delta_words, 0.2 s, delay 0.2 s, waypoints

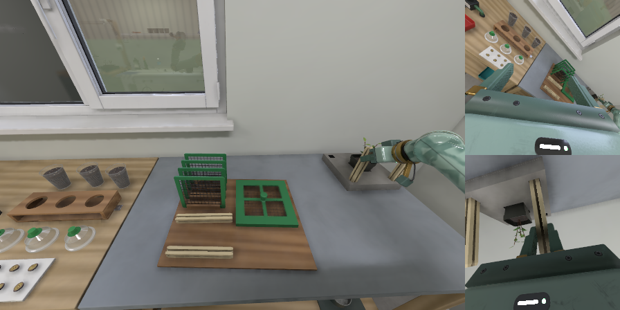R 503 367 495, -2 70 72, -100 1 -3, 21. L -409 98 -15, -6 50 87, 85 -42 30, 110. Base. Head -19 35. Camera 522, 0 58 82, 100 0 0

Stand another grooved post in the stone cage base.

R away 1 tipleft 1 open 23 L right 0 B500500501
